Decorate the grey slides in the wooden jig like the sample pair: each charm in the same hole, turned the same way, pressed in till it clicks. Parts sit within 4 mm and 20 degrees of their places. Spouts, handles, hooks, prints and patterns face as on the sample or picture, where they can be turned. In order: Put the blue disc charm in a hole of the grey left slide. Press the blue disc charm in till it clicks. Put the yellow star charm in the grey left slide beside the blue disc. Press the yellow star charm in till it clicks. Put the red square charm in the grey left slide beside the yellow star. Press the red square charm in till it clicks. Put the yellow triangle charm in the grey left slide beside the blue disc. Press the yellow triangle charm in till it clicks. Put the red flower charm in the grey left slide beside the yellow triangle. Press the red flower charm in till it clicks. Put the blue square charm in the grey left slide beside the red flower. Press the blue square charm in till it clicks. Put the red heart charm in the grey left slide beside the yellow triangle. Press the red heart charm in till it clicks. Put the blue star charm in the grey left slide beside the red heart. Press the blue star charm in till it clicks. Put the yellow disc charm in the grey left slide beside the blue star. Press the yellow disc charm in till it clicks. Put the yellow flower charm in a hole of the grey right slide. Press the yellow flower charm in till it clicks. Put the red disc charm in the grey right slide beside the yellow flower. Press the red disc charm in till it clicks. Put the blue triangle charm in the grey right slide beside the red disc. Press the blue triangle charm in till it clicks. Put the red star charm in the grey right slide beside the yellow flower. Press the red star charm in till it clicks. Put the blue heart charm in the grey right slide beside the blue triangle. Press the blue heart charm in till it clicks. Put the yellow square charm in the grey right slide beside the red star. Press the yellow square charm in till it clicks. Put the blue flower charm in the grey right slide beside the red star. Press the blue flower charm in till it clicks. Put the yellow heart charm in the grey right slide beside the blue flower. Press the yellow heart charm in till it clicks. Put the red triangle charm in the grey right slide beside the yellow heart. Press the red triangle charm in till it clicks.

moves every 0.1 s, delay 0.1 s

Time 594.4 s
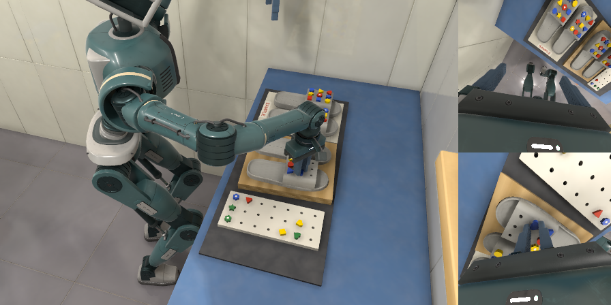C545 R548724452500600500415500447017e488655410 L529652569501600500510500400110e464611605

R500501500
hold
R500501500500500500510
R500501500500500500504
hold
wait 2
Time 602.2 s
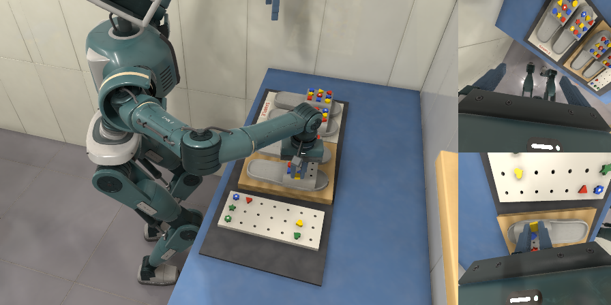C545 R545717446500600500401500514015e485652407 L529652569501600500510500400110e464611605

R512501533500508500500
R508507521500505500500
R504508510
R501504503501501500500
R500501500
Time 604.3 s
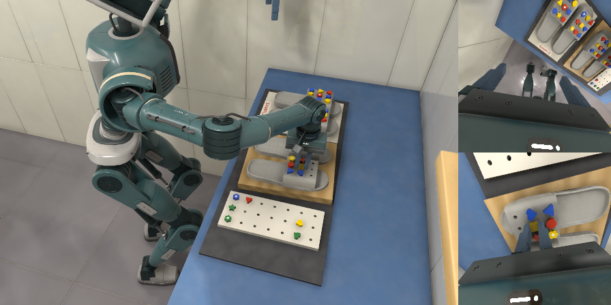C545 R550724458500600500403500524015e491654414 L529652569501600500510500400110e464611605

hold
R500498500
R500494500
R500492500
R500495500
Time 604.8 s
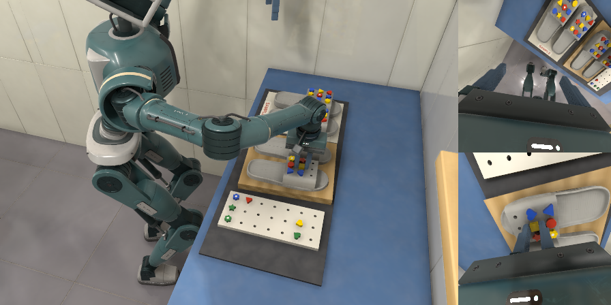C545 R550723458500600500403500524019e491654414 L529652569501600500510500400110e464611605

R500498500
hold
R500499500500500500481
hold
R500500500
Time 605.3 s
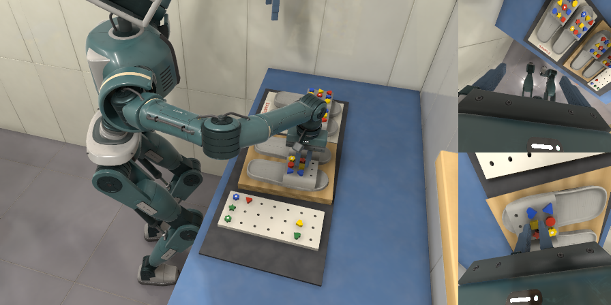C545 R550722458500600500403500524008e491653414 L529652569501600500510500400110e464611605

hold
hold
hold
R500502500
R500505500
R500508500
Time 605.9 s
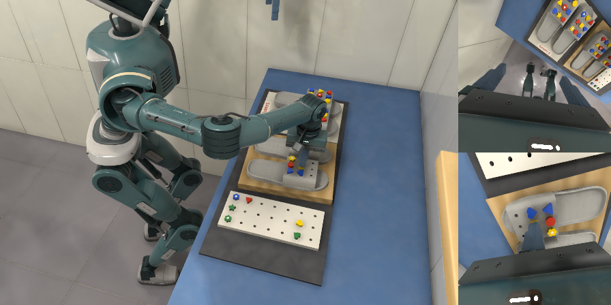C545 R550722458500600500403500524000e491653414 L529652569501600500510500400110e464611605

R500510500
R500513500
R500517500
R499520500
R499523499
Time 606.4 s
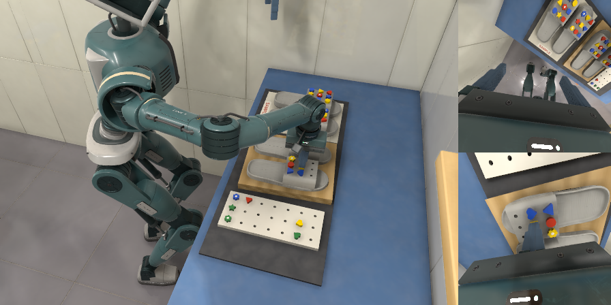C545 R550723458501600500403501524000e491654414 L528652570501600500510500400110e464611605

R499524499
hold
hold
R500513500
R498504499
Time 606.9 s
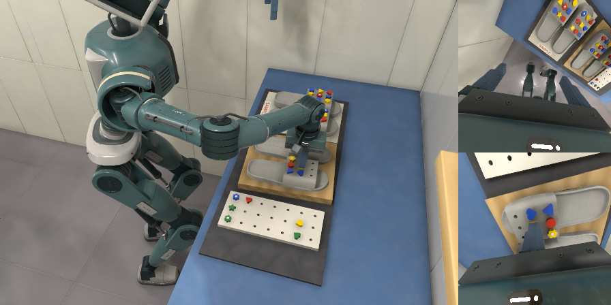C545 R550724458501600500403501524000e491654414 L528652570501600500510500400110e464611605

R490492496
R478483492500500500524e483488483
R466484489500499499500
R458495487500498500500
R455504485500497501500
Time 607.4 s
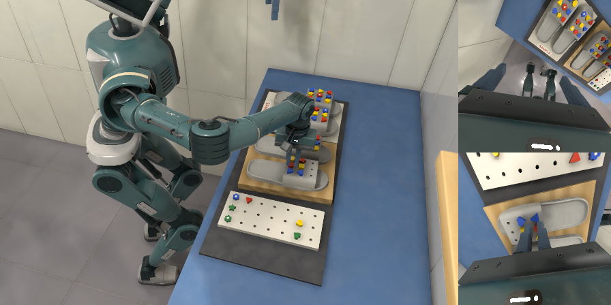C545 R537719454501600500403501522021e482652404 L529652569501600500510500400110e464611605

R456507485500497501500
R456509485500496501500
R456511485500496500500
R457514485500496500500
R458516486500497501500
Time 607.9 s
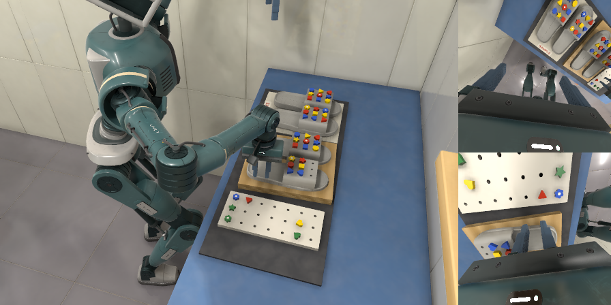C545 R514724446501600500401501516024e464658391 L529652569501600500510500400110e464611605

R462520488500497501500
R468523490501497500500
R479521493
R490517496500499501500
R497510499
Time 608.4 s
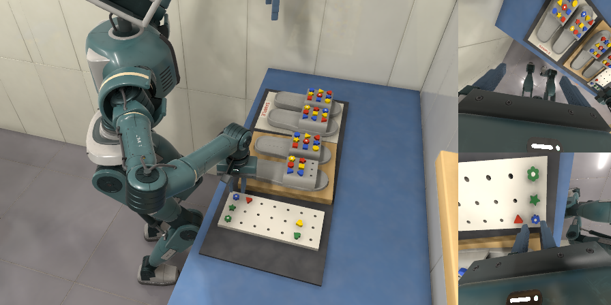C545 R500734441500600500401500512024e451664385 L529652569501600500510500400110e464611605

hold
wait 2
R500505500
R500510501
R500511501
R500508500
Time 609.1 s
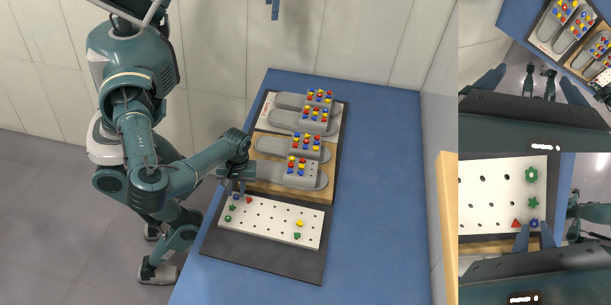C545 R500738441500600500401500512024e453665386 L529652569501600500510500400110e464611605

R500505500
R500503500
hold
hold
R500500500500499500495
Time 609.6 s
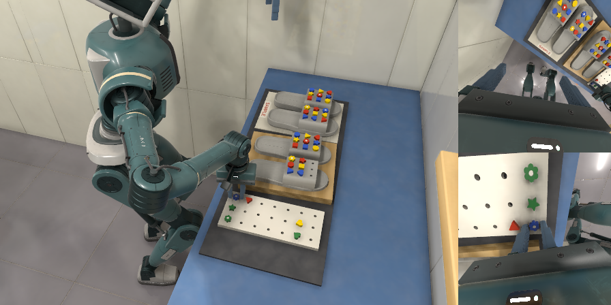C545 R500740441500600500401500512024e453665386 L529652569501600500510500400110e464611605

hold
R500500500500500500495
hold
R500498500500500500495
R500492500
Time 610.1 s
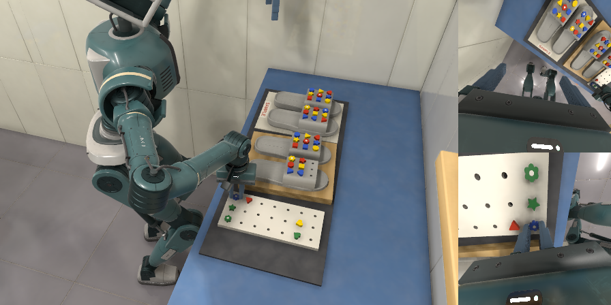C545 R500740441500600500401500511018e453665386 L529652569501600500510500400110e464611605

R501484500500501500500
R507473502500504500500
R515466505500507500500
R525467509499510500500
R534473512499512500500
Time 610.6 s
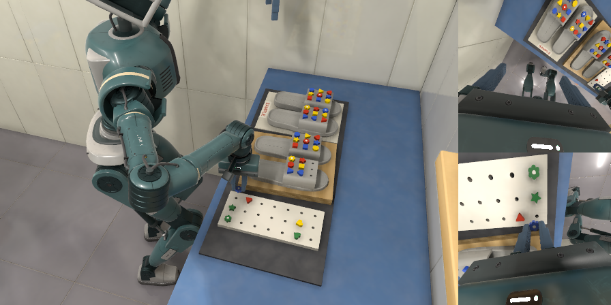C545 R504727442500600500402500518018e456662387 L529652569501600500510500400110e464611605

R540480514500513500500
R543484515500513500500e536484519
R543488515500513500500e536483523
R544491516500513499500
R544494516500513499500
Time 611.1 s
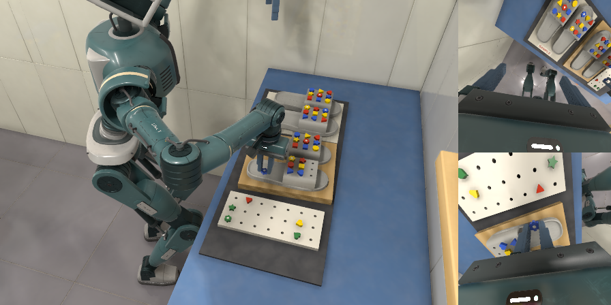C545 R525718450499600500409499541018e475654398 L529652569501600500510500400110e464611605

R545496516500513499500
R545498516500513500500
R545499516500513499500
R543501515500512499500
R539503514499511499500
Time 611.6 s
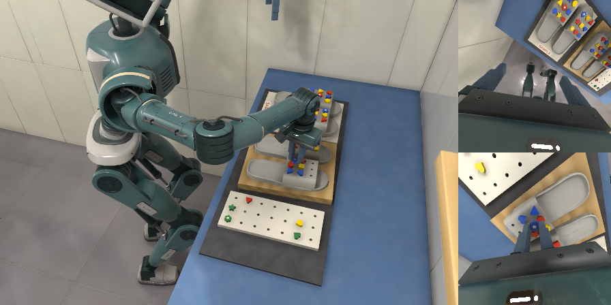C545 R549716459499600501421499561018e492653415 L529652569501600500510500400110e464611605

R529505510499508499500
R518506506500505499500
R508504502
R502502500
hold
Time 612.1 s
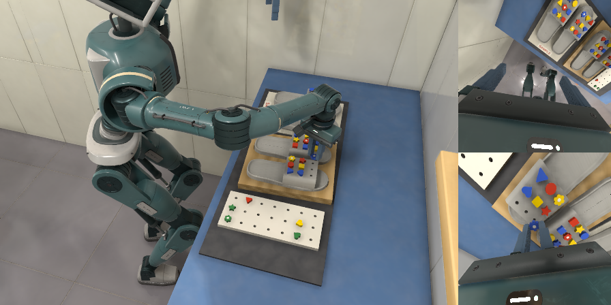C545 R560718463500600500428500569018e497655422 L529652569501600500510500400110e464611605

hold
R500506499
R500512499
R500514500
R499511500
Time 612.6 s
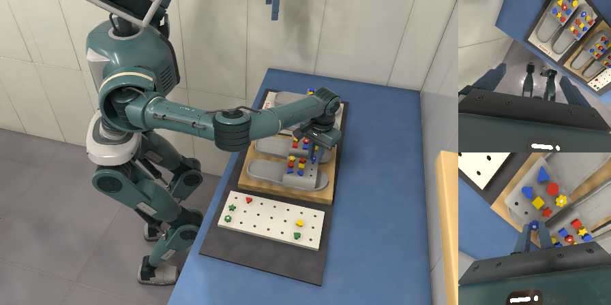C545 R560722463500600500428500569018e497656422 L529652569501600500510500400110e464611605

R499507500
R500505500
Re501498502
hold
hold
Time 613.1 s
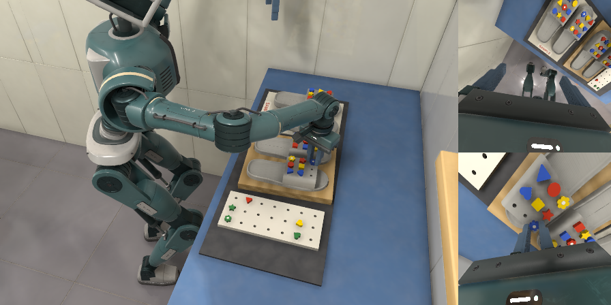C545 R559724463500600500428500569018e497656423 L529652569501600500510500400110e464611605

hold
R500501500500500500510
R500501500500500500504
R500501500
hold
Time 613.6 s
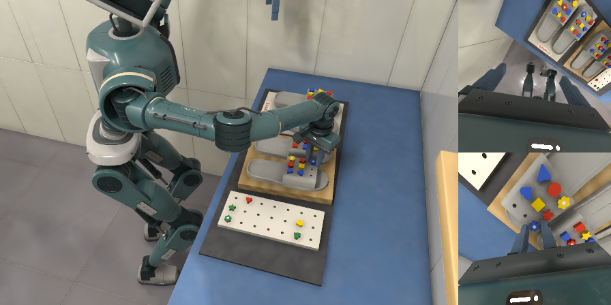C545 R559725463500600500428500569022e497657423 L529652569501600500510500400110e464611605

R500498500
R500494500
R500492500
R499494499
hold
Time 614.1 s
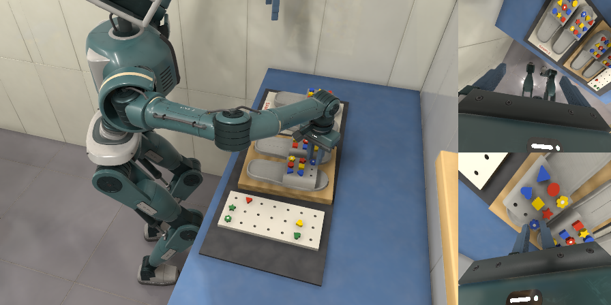C545 R559722463500600500428500569022e497656422 L529652569501600500510500400110e464611605

hold
hold
R500500500500500500478
hold
hold
hold
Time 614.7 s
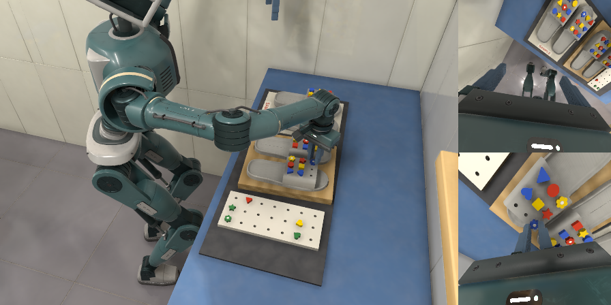C545 R559722462500600500428500569007e497655422 L529652569501600500510500400110e464611605

hold
hold
R500502500
R500505500
R500508499
